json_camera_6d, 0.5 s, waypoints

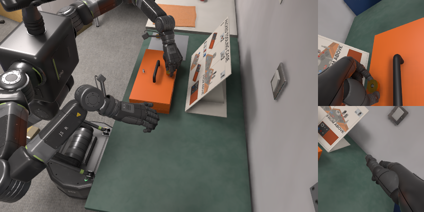R -63 67 818, 17 62 76, 98 -18 -7, 0, tips 64 96 79, 23 77 104, 5 80 110, -13 75 105, -31 66 89. L 50 -165 1145, 0 64 77, -36 -72 59, 13, tips 16 -29 124, 15 -68 125, 7 -45 63, -10 -42 56, -22 -41 51. Base. Camera 862, 0 -64 -77
{"right": {"position": [-0.063, 0.067, 0.818], "rotation": [-0.095, -0.762, 0.641, 0.981, -0.180, -0.068], "gripper": 0.000, "thumb": [0.064, 0.096, 0.079], "index": [0.023, 0.077, 0.104], "middle": [0.005, 0.080, 0.110], "ring": [-0.013, 0.075, 0.105], "little": [-0.031, 0.066, 0.089]}, "left": {"position": [0.050, -0.165, 1.145], "rotation": [-0.934, 0.274, -0.229, -0.357, -0.720, 0.594], "gripper": 0.013, "thumb": [0.016, -0.029, 0.124], "index": [0.015, -0.068, 0.125], "middle": [0.007, -0.045, 0.063], "ring": [-0.010, -0.042, 0.056], "little": [-0.022, -0.041, 0.051]}, "base": [0.000, 0.000, 0.000]}

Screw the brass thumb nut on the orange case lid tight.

{"right": {"position": [-0.064, 0.068, 0.818], "rotation": [-0.095, -0.762, 0.641, 0.981, -0.179, -0.068], "gripper": 0.000, "thumb": [0.063, 0.096, 0.080], "index": [0.023, 0.077, 0.104], "middle": [0.005, 0.080, 0.110], "ring": [-0.013, 0.075, 0.104], "little": [-0.031, 0.066, 0.089]}, "left": {"position": [0.051, -0.164, 1.146], "rotation": [-0.797, -0.463, 0.388, 0.604, -0.611, 0.512], "gripper": 0.000, "thumb": [0.015, -0.040, 0.121], "index": [0.017, -0.052, 0.121], "middle": [0.007, -0.045, 0.062], "ring": [-0.010, -0.043, 0.056], "little": [-0.021, -0.040, 0.052]}, "base": [0.000, 0.000, 0.000]}
